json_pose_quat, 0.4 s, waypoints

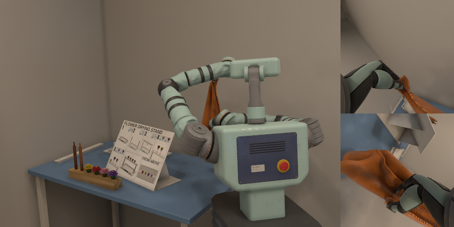R 546 -21 283, 73 -62 -28, 61 78 -13, 15, tips 13 20 105, 13 59 106, 5 36 62. L 537 13 514, 61 0 -79, -78 -20 -60, 0, tips 11 -35 106, 14 -48 107, 5 -38 52. Base. Camera -1205 565 746, 96 -18 -21, -19 -98 -2
{"right": {"position": [0.546, -0.021, 0.283], "rotation": [0.549, 0.225, 0.767, -0.244], "gripper": 0.015, "thumb": [0.013, 0.020, 0.105], "index": [0.013, 0.059, 0.106], "middle": [0.005, 0.036, 0.062]}, "left": {"position": [0.537, 0.013, 0.514], "rotation": [0.203, -0.734, 0.598, -0.250], "gripper": 0.000, "thumb": [0.011, -0.035, 0.106], "index": [0.014, -0.048, 0.107], "middle": [0.005, -0.038, 0.052]}, "base": [0.000, 0.000, 0.000]}

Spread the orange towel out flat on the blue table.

{"right": {"position": [0.551, -0.033, 0.285], "rotation": [0.549, 0.228, 0.764, -0.251], "gripper": 0.000, "thumb": [0.014, 0.042, 0.098], "index": [0.015, 0.038, 0.099], "middle": [0.005, 0.036, 0.059]}, "left": {"position": [0.537, 0.012, 0.514], "rotation": [0.204, -0.734, 0.598, -0.249], "thumb": [0.015, -0.061, 0.095], "index": [0.018, -0.020, 0.094]}}
